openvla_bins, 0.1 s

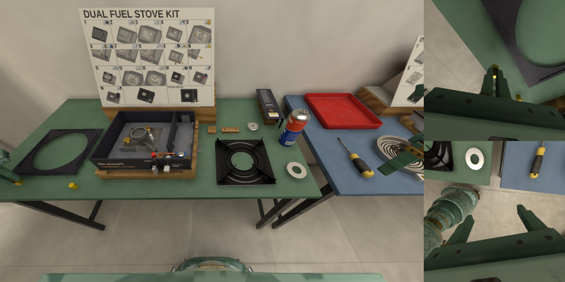R 429 48 337, 0 65 76, 94 -26 22, 92. L -674 127 503, 0 64 77, 71 -54 46, 7. Base. Head 0 50. Camera 545, 0 -64 -76

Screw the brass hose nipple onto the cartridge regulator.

128 128 128 128 128 128 213 128 128 128 128 128 128 1 128 128 128 128 128
